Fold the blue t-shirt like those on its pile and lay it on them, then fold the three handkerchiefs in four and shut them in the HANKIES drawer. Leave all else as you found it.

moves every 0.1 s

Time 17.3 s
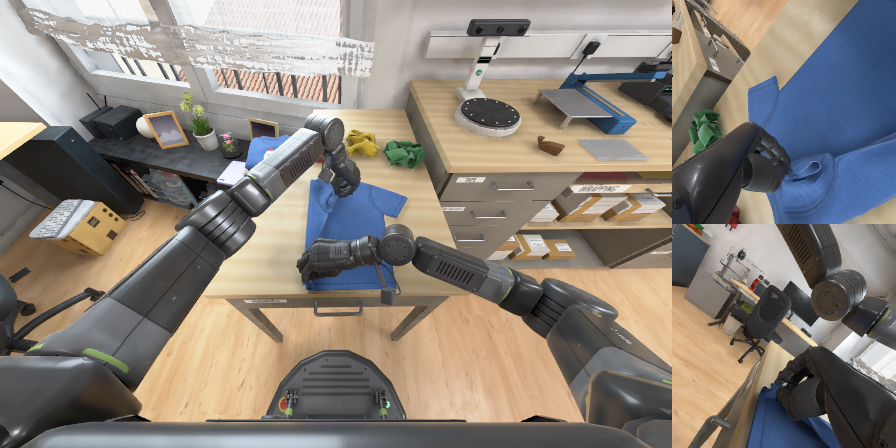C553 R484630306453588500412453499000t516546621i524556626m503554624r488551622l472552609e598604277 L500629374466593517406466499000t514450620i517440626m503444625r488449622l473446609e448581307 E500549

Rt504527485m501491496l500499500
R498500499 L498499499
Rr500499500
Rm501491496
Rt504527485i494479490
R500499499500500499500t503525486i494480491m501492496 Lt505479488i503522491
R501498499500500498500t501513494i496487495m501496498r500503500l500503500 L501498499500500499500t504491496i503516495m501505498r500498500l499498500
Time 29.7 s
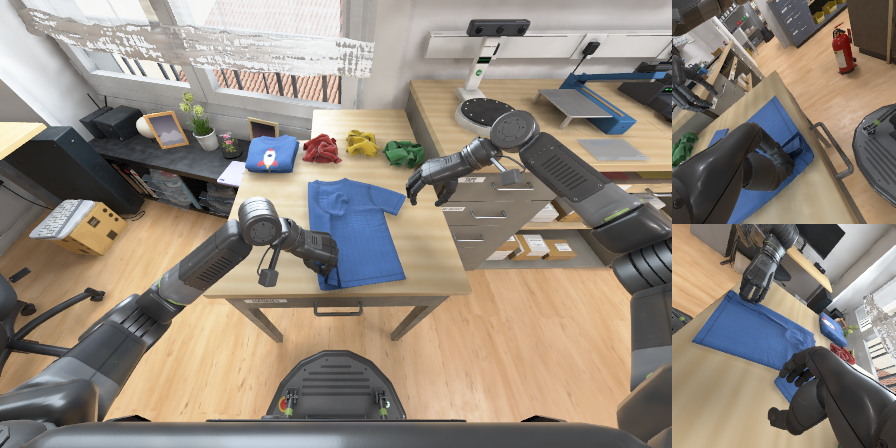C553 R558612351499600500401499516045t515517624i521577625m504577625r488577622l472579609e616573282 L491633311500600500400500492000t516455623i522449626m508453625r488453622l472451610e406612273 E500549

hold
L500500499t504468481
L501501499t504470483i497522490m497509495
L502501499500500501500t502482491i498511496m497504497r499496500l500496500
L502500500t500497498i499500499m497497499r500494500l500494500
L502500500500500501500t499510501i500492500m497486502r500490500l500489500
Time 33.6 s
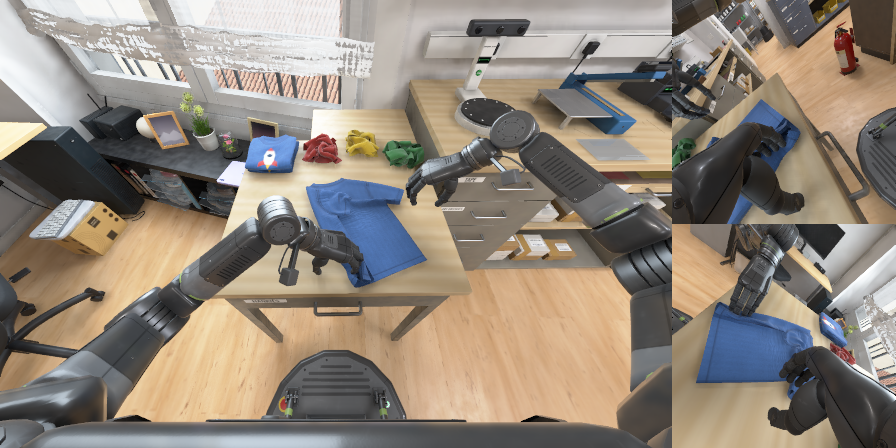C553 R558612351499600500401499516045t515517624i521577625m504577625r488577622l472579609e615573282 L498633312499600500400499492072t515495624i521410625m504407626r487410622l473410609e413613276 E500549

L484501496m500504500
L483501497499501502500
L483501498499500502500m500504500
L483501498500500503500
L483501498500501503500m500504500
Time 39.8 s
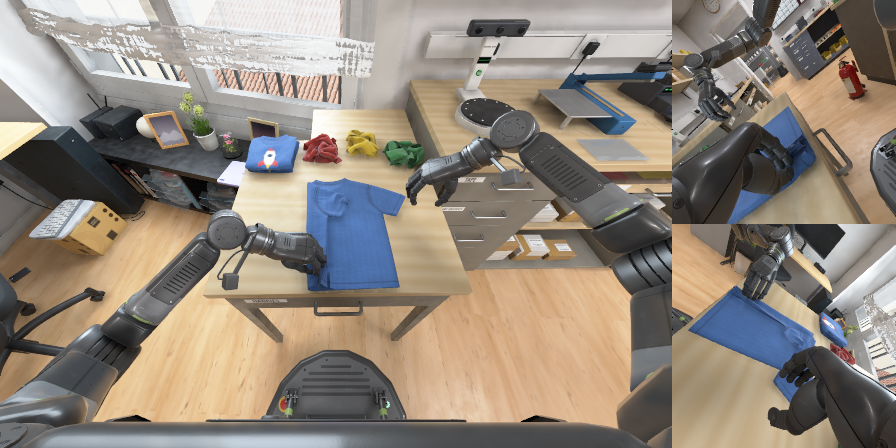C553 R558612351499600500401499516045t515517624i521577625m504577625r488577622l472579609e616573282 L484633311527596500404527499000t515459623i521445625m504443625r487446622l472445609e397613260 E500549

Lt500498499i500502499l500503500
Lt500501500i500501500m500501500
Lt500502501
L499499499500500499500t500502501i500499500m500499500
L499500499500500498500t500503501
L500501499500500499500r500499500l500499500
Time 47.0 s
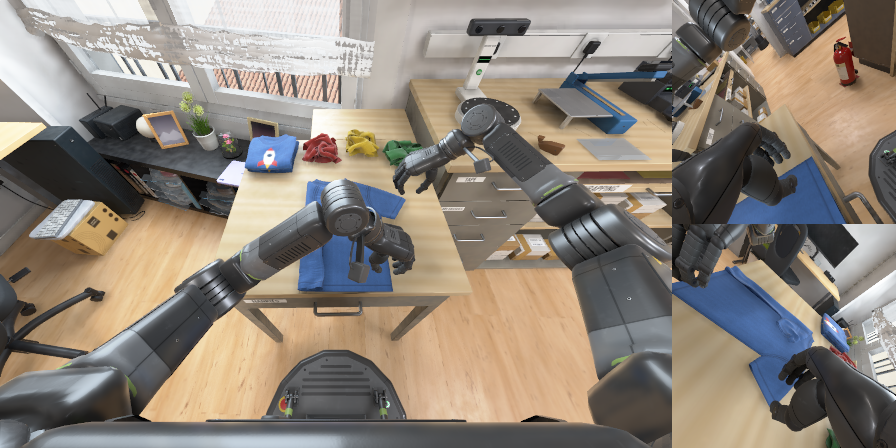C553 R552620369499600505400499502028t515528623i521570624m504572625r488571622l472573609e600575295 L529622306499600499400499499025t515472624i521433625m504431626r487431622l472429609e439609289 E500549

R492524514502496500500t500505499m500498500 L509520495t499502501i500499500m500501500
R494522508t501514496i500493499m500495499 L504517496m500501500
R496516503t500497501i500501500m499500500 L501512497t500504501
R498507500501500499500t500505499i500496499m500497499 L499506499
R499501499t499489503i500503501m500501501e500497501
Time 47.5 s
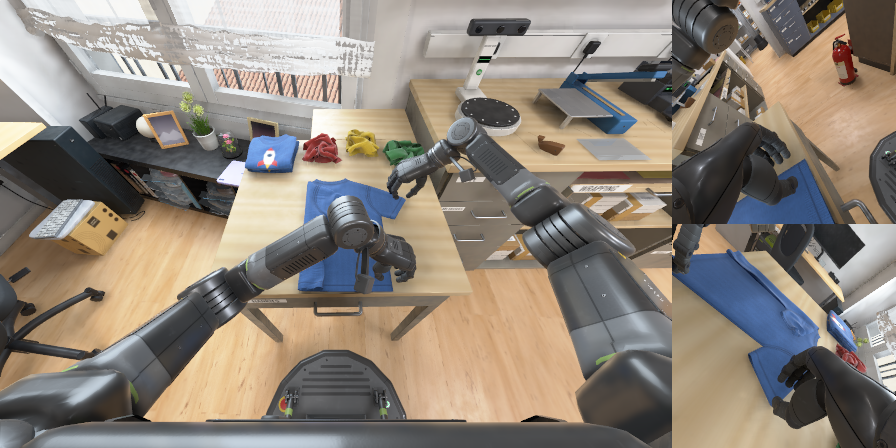C553 R551629372500600507400500499021t516532623i521567624m504568624r488569622l472571609e593578298 L531629305500600500400500499027t515474625i521432625m504432626r487432622l472429609e440612286 E500549

hold
hold
hold
R499500499 L499500499
R500502499 L499502498501501499500
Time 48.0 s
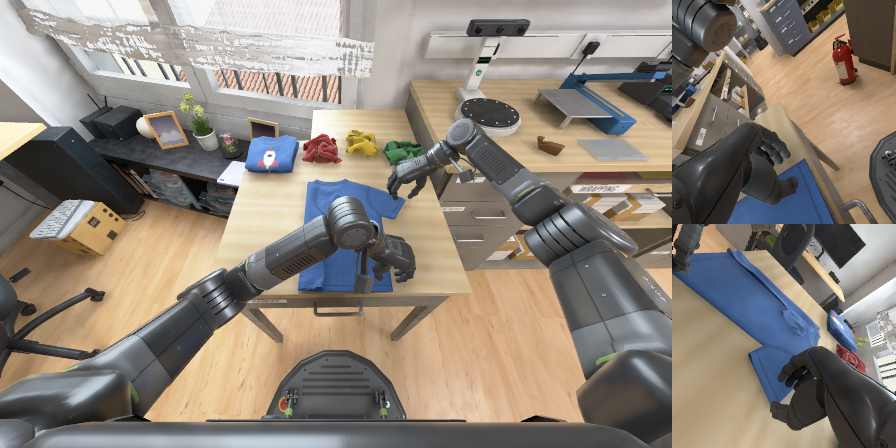C553 R551629372500600507400500499029t515525624i521569625m504569625r488569622l472571609e593578298 L531629306500600500400500499027t515474625i521432625m504432626r487432622l472429609e440612286 E500549

R500505499 L499505498
R500506499 L499507497
R500507499 L500507498
R500507499 L500507498500500499500
R499506499 L499506498
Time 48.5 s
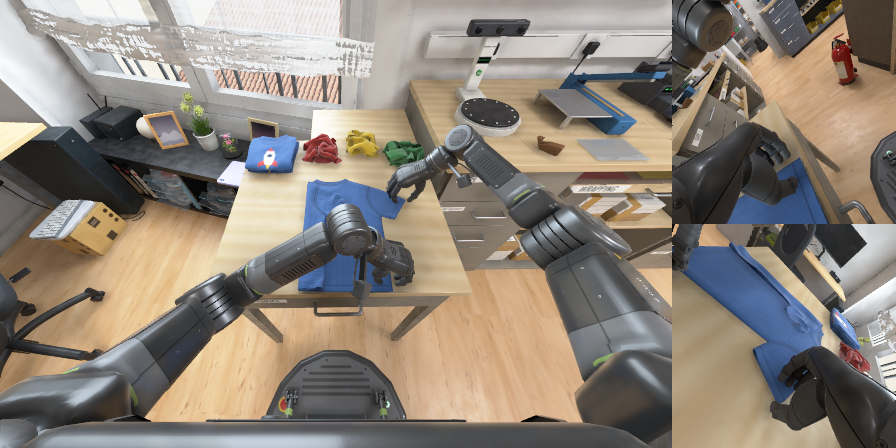C553 R551633372500600507400500499029t515525624i521568625m504569625r488569622l472571609e592579298 L531633305501600500400501500027t515474625i521432625m504432626r487432622l472429609e439614284 E500549

R499504498 L499504498
hold
hold
hold
R499502499t500502500i500502501r500496500l500496500 L498501499t501498500m500501500r500504500l500505500
R498502499t500506499i500499500m500499500r500495500l500495500 L497501499t501494499i500502500m500502499r500506500l500507500
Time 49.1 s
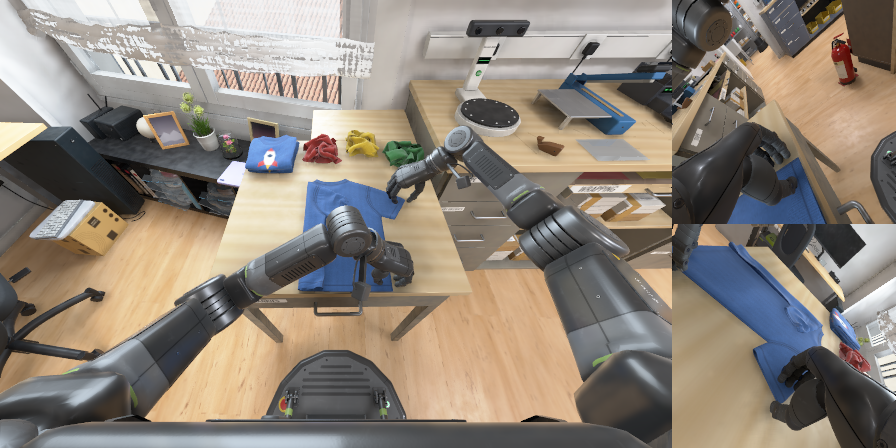C553 R551634372499600507400499499027t515526624i521567625m504569625r488567622l472569609e592580298 L531634305501600500400501500026t514473624i521432625m504433626r487434622l472431609e438614284 E500549

R497502499t501511498i500497500m500497500r500495500 L496501499t501497500m500503500r500502500l501502500
R497502499t501507499i500498500l500497500 L496501499t501495500i500504500m500505500r500503500l501503500
R498502499t501507498i500498499m500498499r500498500l500498500 L496501499i500504500r500502500
R498502499t500505499i500498500m500498500r500498500l500497500 L496501499t500497500i500504500m500505500r500505500l500505500
R498502499m500498500r500498500 L497501499t500497500i500504500m500504500
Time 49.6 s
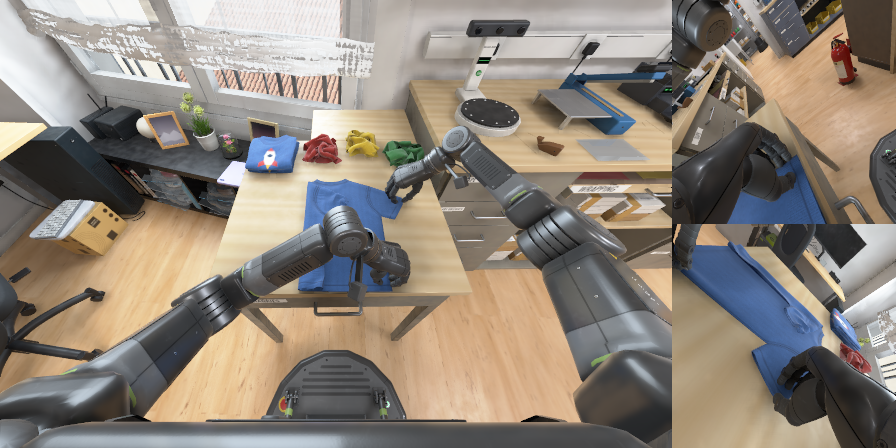C553 R550634372499600507400499499011t516537622i521562624m504564624r488563622l472564609e592580299 L530634305501600500400501500014t515467624i521437625m504439626r487439622l473437609e437614284 E500549

R497501498 L497501499t500497500i500504500m500505500r500505500l500505500
Rt500502500i500499500m500499500r500498500l501498500 L496501499i500505500
R498502499t500502500m500499500r500498500 L496501499t500497500i500505500m500505499r500505500l500505500
R497501499t500502500i500500501m500499500r500498500l500498500 L496501499t500497501i500505500m500506500r500506500l500505500
R497501499t500502499m500499500r500498500 L496501499i500505500r500506500l500505500
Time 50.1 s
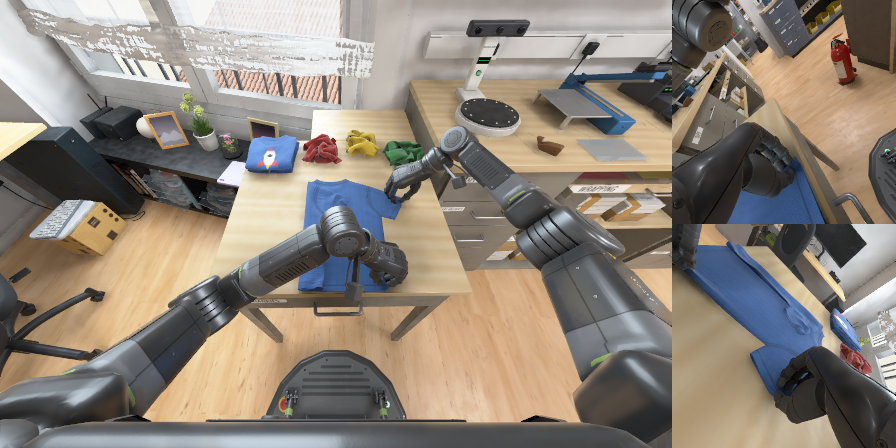C553 R548634372500600507400500499005t516540622i520559623m504561624r488560622l472562609e591580299 L528634305502600500400502500002t515462624i521444625m504446625r487446622l472444609e436614284 E500549

Rt500502499i500500501m500499500l500498500 L496501499t500497500i500505500m500505500r500506500l500505500
Rr500498500 L496501499t500495500i500505500m500506500r500506499l500505500
Ri500501500 L495502500i500506499m500506499l500505500
Rt500501500 L495502500t501494500i500507498m500505499
L496502499t501496499i500504499m500503499
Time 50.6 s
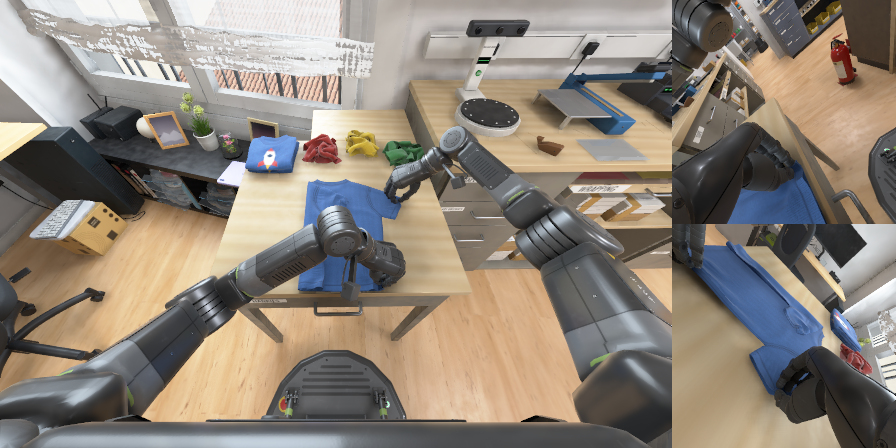C553 R548634372500600507400500499003t516541621i520557623m504560624r488558622l473560609e591580299 L527633305502600501400502500000t514460625i522447626m503449627r487453621l472451609e435614283 E500549

Lt501491497i499506498m501505498
Lt502487495i499509497m501506497
Rm500499500 Lm501506497
hold
Ri500501501
Rt500503499i500499500l500499500 Lt502484495i498509497m501506497
Rt501510496i500496499m500497499 Lt503477491i498513495m501508496
Rt501513495i500494498r500499500 Lt503474489i498514494m501509495
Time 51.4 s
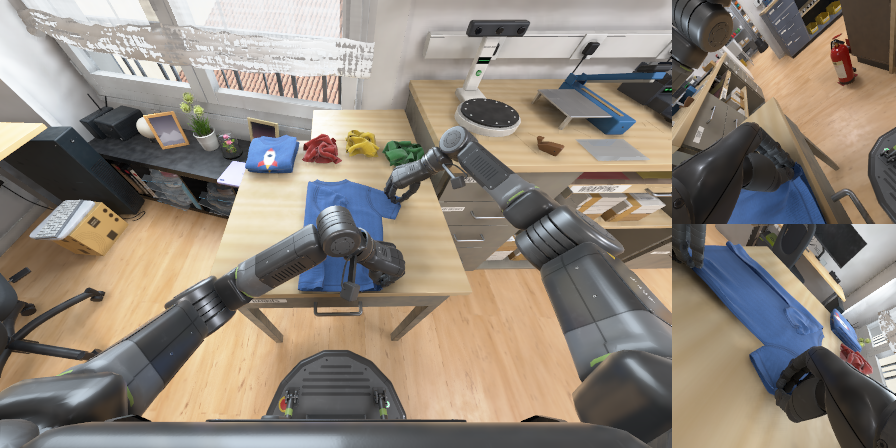C553 R548634372500600507400500499000t516543621i520557623m504559624r488558622l473559609e591580299 L527633305502600501400502500000t514460625i521449626m504450627r487453621l472451609e434614283 E500549

Rm500497499
Rm500498500l500499500
Rt501507497i500494498m500498500r500499500
Rt502508497m500498500r500499500l500499500 L499501499m500510495
Ri500493498r500498500l500499500
Rt502508497l500499500
R500500498t502509497i499492498m500498500l500498500
Rr500499500
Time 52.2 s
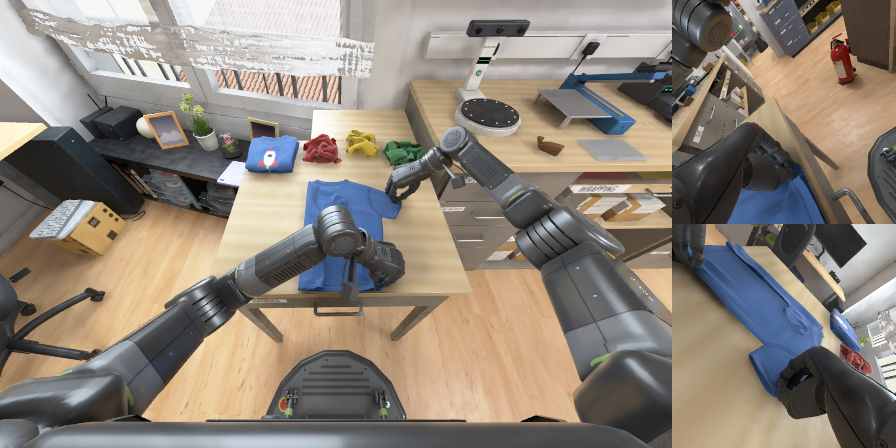C553 R548634372500600507400500499000t516549620i521556624m504555623r488555622l472557609e591580299 L527633305502600500400502500000t514459625i521449626m504450627r487453621l472451609e434614283 E500549

Rt502509496m500497499r500499500
Rt502510496i500491497r500498500l500499500
Rt502510495i500490497l500499500
R498497499 L498499499500500499500
R498494499500500499500t502510495m500497499l500499500 L498496499500500498500
R497491499500500498500r500499500 L498495499500500497500
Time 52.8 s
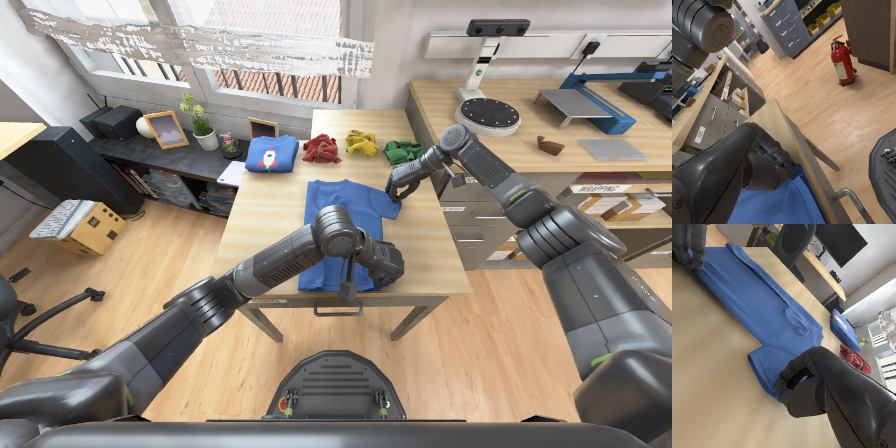C553 R548632372500600507400500499000t516549620i522556625m504554623r488553622l472555609e591580299 L527633305503600500400503500000t514459625i521449626m504450627r487453621l472451609e434615283 E500549

R497489499500500498500 L497493499500500497500
R497488499500500498500t502510495l500499500 L497493499500500497500
R497489499 L498494499
R498493499500500499500t499493504i499497500m500498502r500495500l500495500 L499496499
Rr500497500
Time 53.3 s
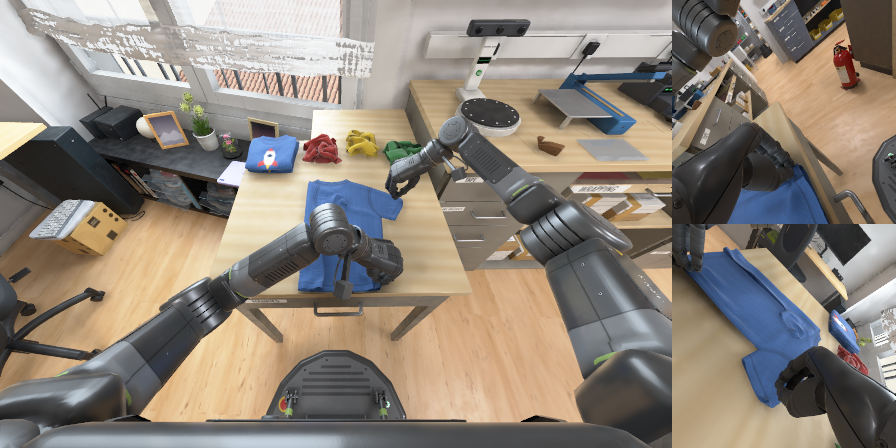C553 R547628372503600507400503499000t515546622i521556625m504553625r488550622l472552609e592578299 L526630305506600500400506500000t514459625i521449626m504450627r487453621l472451609e432615282 E500549

Rt500495503i499496500m500497501r500499500l501500500
Ri500495500 L499499499
Rt500499500i500499500m501500500r500502500
Rt500498500i500500499m500502500r500502500l500502500
Rt500498500i500501499m500503500r500504500l500503500
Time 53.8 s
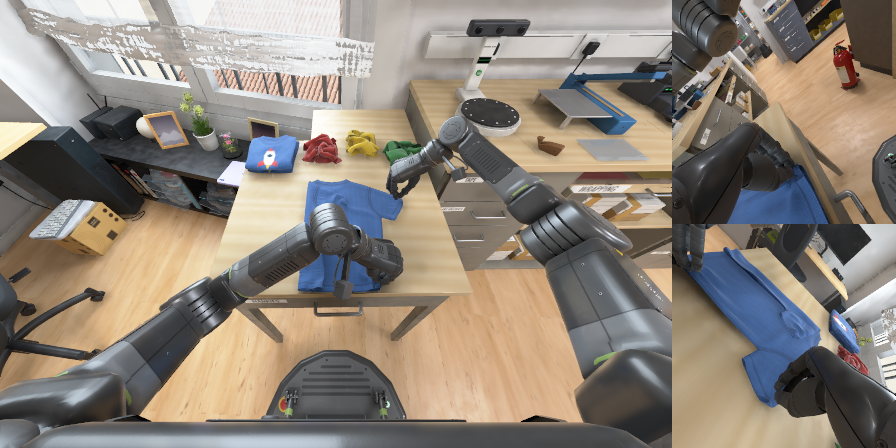C553 R547628372503600507400503499000t515541624i521554625m504552625r488551622l473554609e592578299 L526630304506600500400506500000t514459625i521449626m504450627r487453621l472451609e432615282 E500549

R500499499t500493501i500505500m500507500r500508500l499508500
Rt500496500i500502500m500504500r500505500l500505500
R501499499500500501500t500492500i500507500m500508500r500508500l499508500
Rt500498500i500502500m500502500r500502500l500502500 L499499499500499499500
R501499499t500493500i500507500m500507500r500507500l500507500
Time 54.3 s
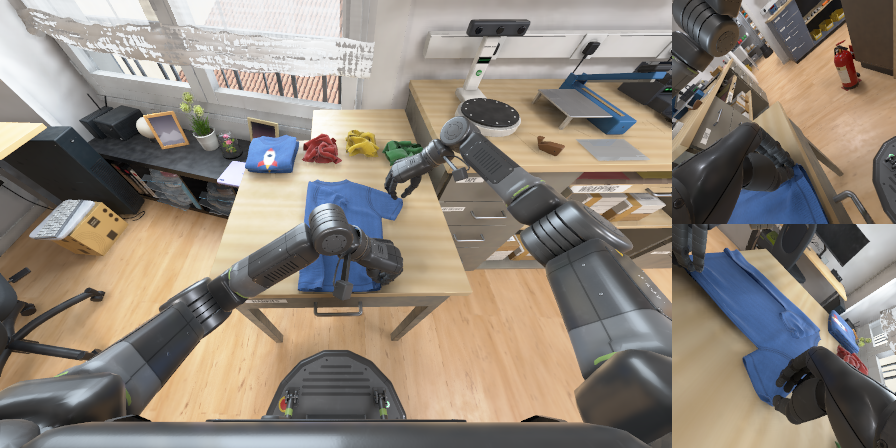C553 R548628372502600507400502499011t515534624i521560625m504560625r488560622l472562609e592578299 L526630304507600500400507499000t514459625i521449626m504450627r487453621l472451609e432615282 E500549

R500499498t500497500i500503500m500502500r500503500l500503500 L499499499500500500500
R500500498500500501500t500492500i500508500m500508500r500508500l500508500
R500500499t500498500i500502500m500502500r500502500l500502500
Rt500493500i500506500m500507500r500507500l500506500
R500498499501500501500t500498500i500502500m500502500r500502500l500502500
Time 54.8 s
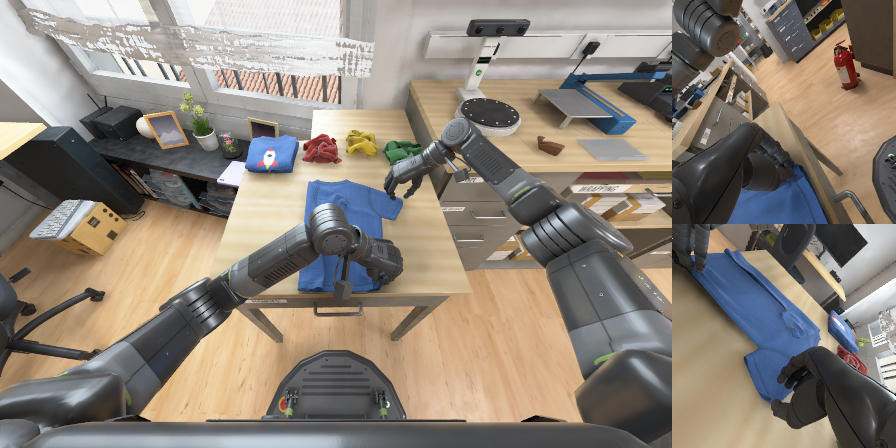C553 R548629372501600507400501499025t515527624i521567625m504567625r488568622l472570609e592578299 L526630304507600500400507499000t514459625i521449626m504450627r487453621l472451609e432615282 E500549

R500499499t500493500i500507500m500507500r500507500l500507500
Rt501498500i500502500m500502500r500502500l500502500
R500499499t501493500i500507500m500507500r500507500l500507500
hold
Ri500504500m500504500
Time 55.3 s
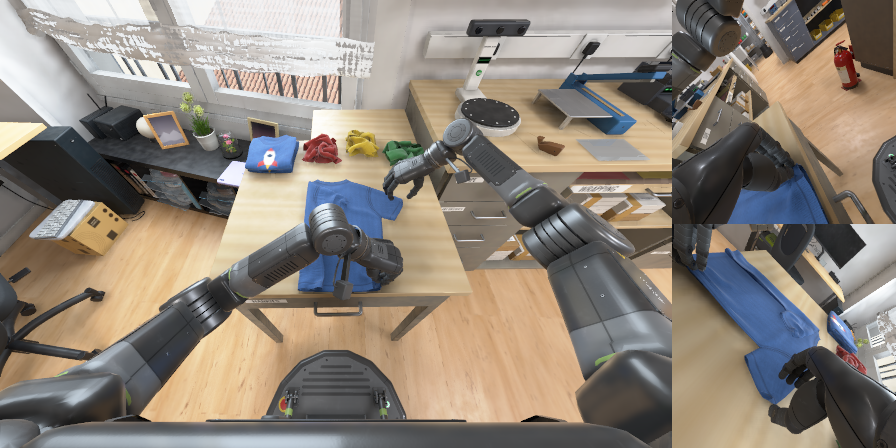C553 R549629372500600507400500499040t515519624i521575625m504575625r488576622l472577609e593579298 L526630304507600500400507499000t514459625i521449626m504450627r487453621l472451609e432615282 E500549

hold
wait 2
R499500499500500501500
R499503499
R499505498500500501500
R499506498500500501500
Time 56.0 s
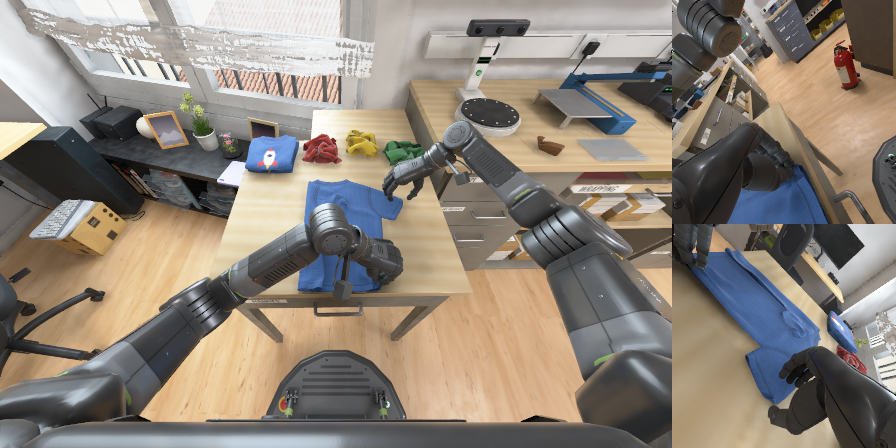C553 R548630372499600507400499499042t515518624i521575625m504575625r488576622l472578609e593579298 L526630304507600500400507499000t514459625i521449626m504450627r487453621l472451609e432615282 E500549

R500507498500500501500
R499507498500500501500
R499506499500500501500
R499504499500500501500
Rt499500500
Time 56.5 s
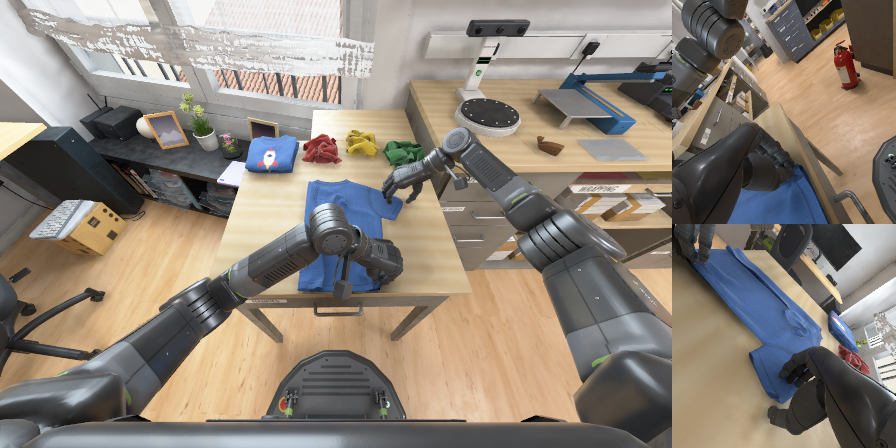C553 R548634372497600507400497499042t516518624i521575625m504575625r488576622l472578609e592581298 L526630305507600500400507499000t514459625i521449626m504450627r487453621l472451609e432615283 E500549

hold
hold
R499503499t500501500r500495500l501496500
R498503499t500508499i500496499m500498499r500494500l501494500
R497503499t501520496i500490498m500495498
R496503499t501525495i500489498m500494499l500497500
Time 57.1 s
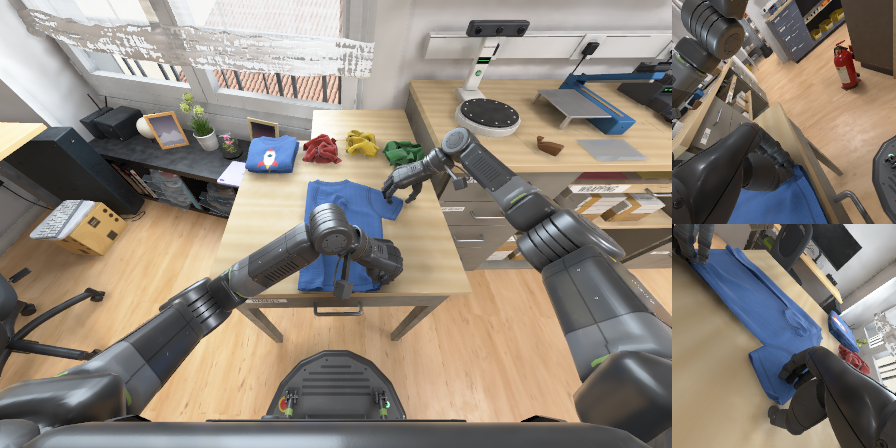C553 R548634372497600507400497500035t515522624i521571624m504573624r488571622l473573609e592581298 L526630305507600500400507499000t514459625i521449626m504450627r487453621l472451609e432615283 E500549

R496502498t503530491i499486497m500492499r500498500l500498500
R497501498t503526489i499484496m500490498r500496500l500496500
R498500499i499486496m500491498r500494500l500495500
R498500499t501512495i500488497m500492499r500494500l500494500
R497500499t502512495i500487496m500494499r500494500l500494500
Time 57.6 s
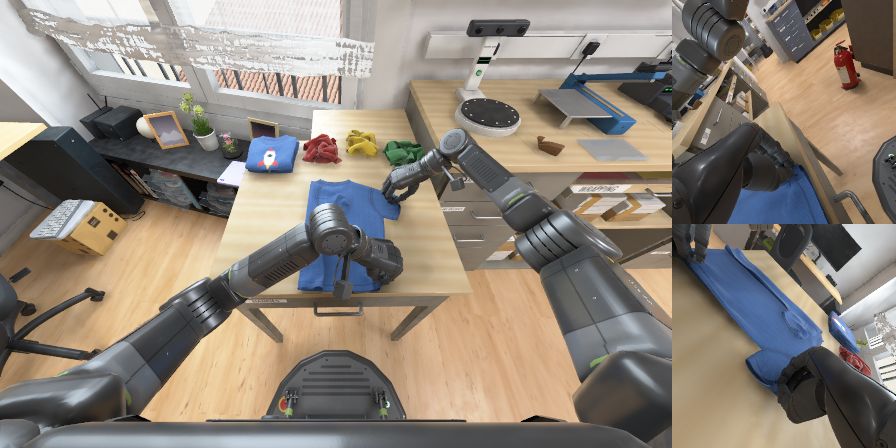C553 R546634371496600507400496499000t517549616i520561623m504561622r488565622l473567609e591582298 L526630305507600500400507499000t514459625i521449626m504450627r487453621l472451609e432615282 E500549

R496500499t502513495i500486496m500495500r500495500l500495500
R496500499t502515493i499484495m501495499r500495500l500495500
R496501499m501495499
R496501499t502516492i499482494m501494499r500496500l500496500
R496501499t502517491m500494498
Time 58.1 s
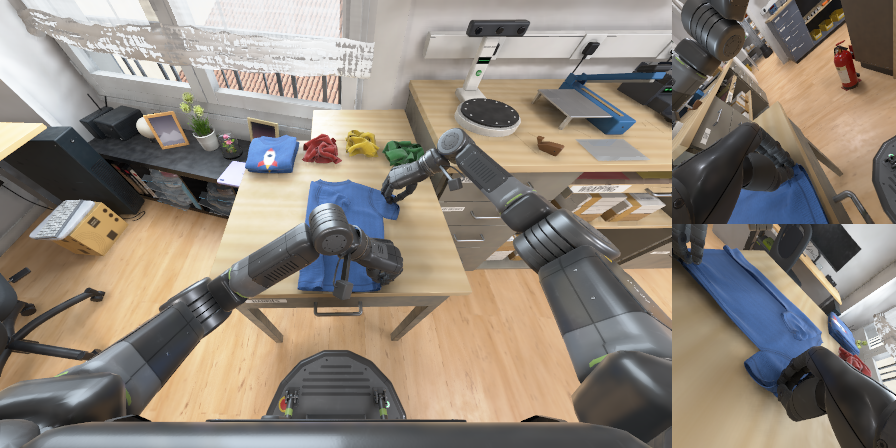C553 R545634372496600507400496499000t517549618i520561624m505557623r488558622l473560609e591582298 L526630305507600500400507499000t514459625i521449626m504450627r487453621l472451609e432615283 E500549

Ri500481493m500494498
R496502498t503519490i500480492m500493497r500498500l500498500
Rl500498500
Rr500498500
hold
R499502499t502519489l500499500
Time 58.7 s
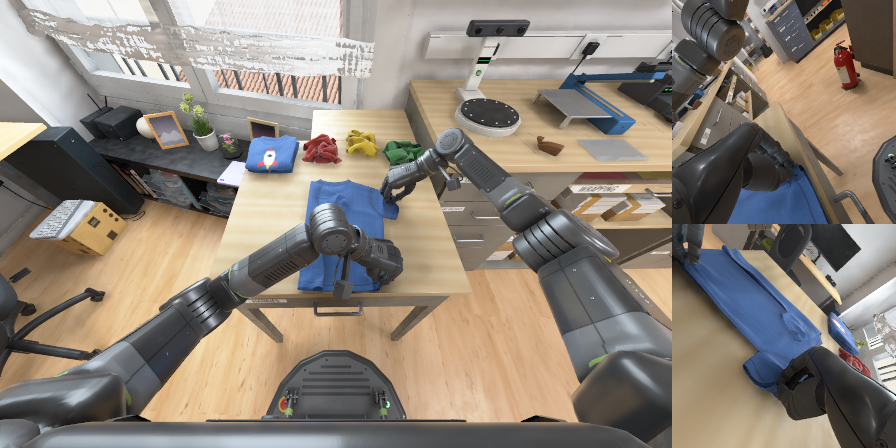C553 R544634372496600507400496500000t517549619i520560625m504556623r488554622l472556609e591582298 L526630305507600500400507499000t514459625i521449626m504450627r487453621l472451609e432615283 E500549

hold
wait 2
R498498498500500498500
R497494498500500497500i500479492
R496490499500500497500m500493497e502492503
R497488499500500497500t502520489r500499500
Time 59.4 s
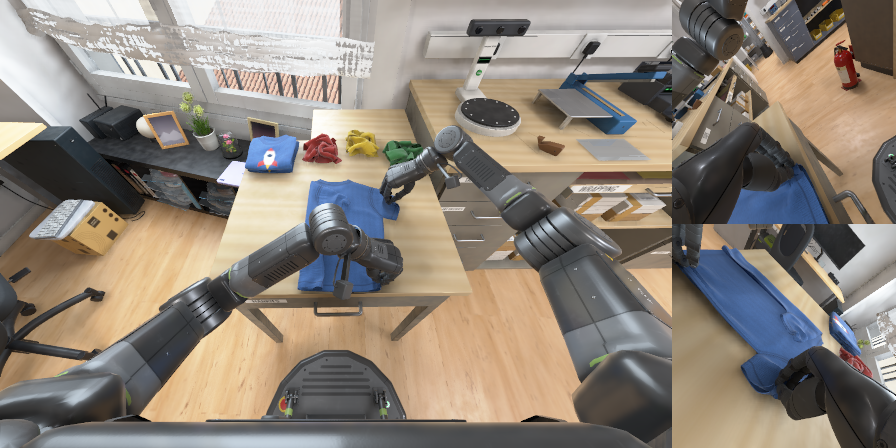C553 R544632371499600507400499500000t518549619i524559625m504555623r488554622l472556609e591580298 L526630304507600500400507499000t514459625i521449626m504450627r487453621l472451609e432615282 E500549

R497487499500500497500m501493497l500499500
R498489499500500497500t501520489m501494498r500498500
R498493499t501520489i495479492l500498500
R499497499i495479491m500493497
Rt501521488
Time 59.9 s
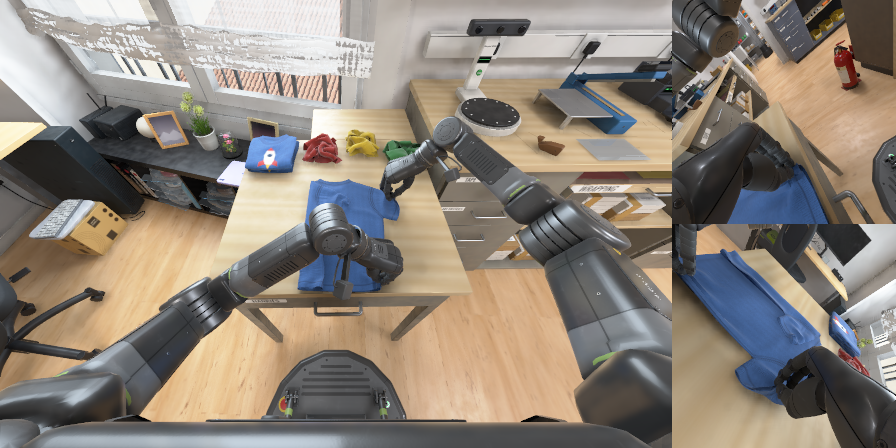C553 R543628371503600507400503499000t518550619i524559626m504553623r488552622l472554609e592578299 L526630304507600500400507499000t514459625i521449626m504450627r487453621l472451609e432615282 E500549

Rt502522488i496478491r500499500l500499500
Rm501493497
hold
Rt502522487i496477490m501492497r500499500l500499500
Rt502523487i496476490r500498500
hold
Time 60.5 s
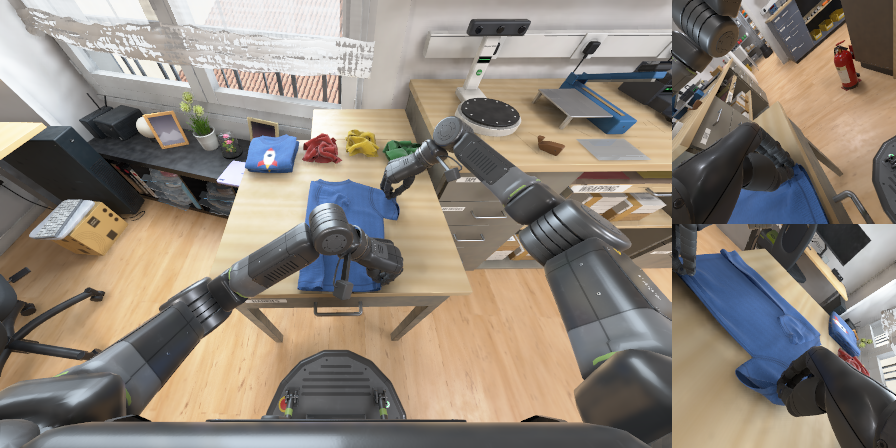C553 R543628371503600507400503499000t517551620i516561626m504553624r488551622l472553609e592578299 L526630304507600500400507499000t514459625i521449626m504450627r487453621l472451609e432615282 E500549

hold
Ri504474489m501491495l500499500
hold
hold
Rm500497499
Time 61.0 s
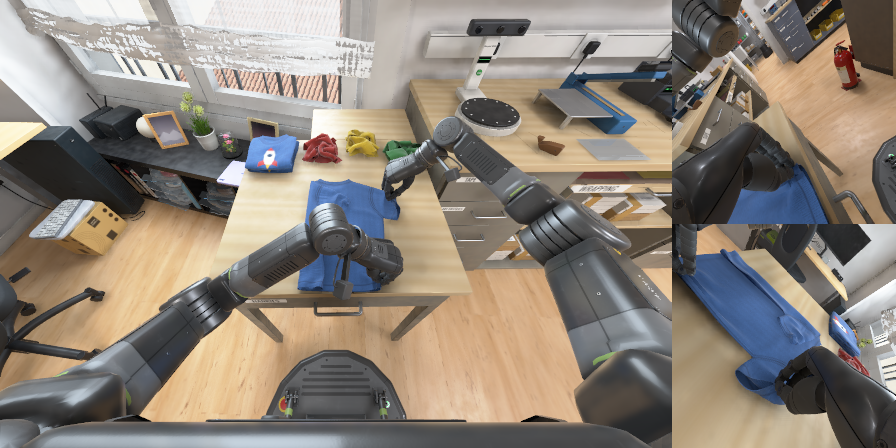C553 R543628371503600507400503499000t519554619i524561627m505545620r488549622l472552609e592578299 L526630304507600500400507499000t514459625i521449626m504450627r487453621l472451609e432615282 E500549

hold
Rt503516490
Ri495480491r500499500l501499500
hold
hold
